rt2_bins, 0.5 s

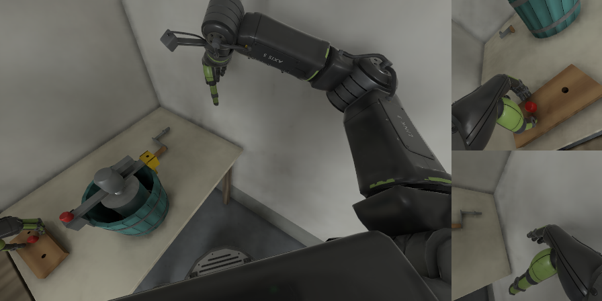R 555 -73 1150, 0 -1 -100, 100 0 0, 96, tips 15 -12 123, 21 106 124, 4 106 125, -13 107 122, -28 104 102. L 347 621 802, -1 0 -100, -68 73 0, 38, tips 15 -20 124, 23 -73 125, 6 -73 125, -10 -40 66, -21 -39 59. Base. Camera 97 -13 1433, 60 -13 -79, -22 -98 0

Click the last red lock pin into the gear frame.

0 128 128 128 128 128 128 0 128 128 128 128 128 128 128 128 128 128 128 128 128 128 128 128 128 128 128 128 128 199 128 121 128 128 136 128 128 136 128 128 128 128 128 128 128 128 128 128
